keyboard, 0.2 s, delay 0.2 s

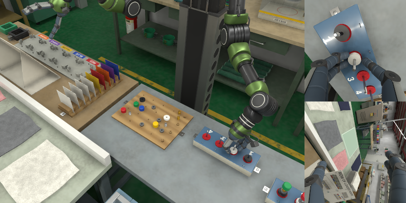R -480 495 993, -71 44 -55, -35 -90 -27, 126, tips 0 -75 146, 12 74 147, -12 74 147. L 320 850 606, 0 100 0, -92 0 -40, 28, tips 0 23 146, 12 -21 147, -12 -22 146. Base. Camera 897, -1 69 72, 100 1 0

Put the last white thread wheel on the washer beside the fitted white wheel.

L> d1 r12 z5
